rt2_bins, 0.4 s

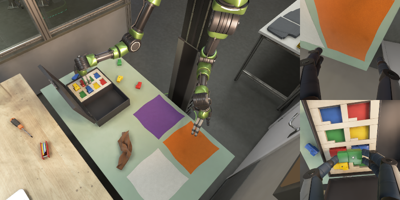R 612 -356 989, 0 0 -100, 1 100 0, 52, tips 0 -35 145, 12 35 147, -12 35 147. L 281 427 980, 33 34 -88, -94 6 -33, 126, tips 0 75 145, 12 -74 147, -12 -74 147. Base. Camera 898 581 2084, -39 -39 -83, -74 67 3

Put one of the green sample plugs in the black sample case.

0 166 146 114 128 129 132 179 128 128 128 128 128 128 128 128 128 128 128 128 128 128 128 0 128 128 128 128 128 128 128 128 128 128 128 128
